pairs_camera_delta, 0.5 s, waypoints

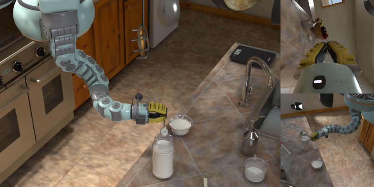R 92 75 1813, 100 2 -6, -2 -81 -59, 0. Camera 1290, -1 -83 -56

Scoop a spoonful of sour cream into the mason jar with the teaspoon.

position x=-5 y=-36 z=-51 rotation rx=+36.8 ry=+0.9 rz=-1.9
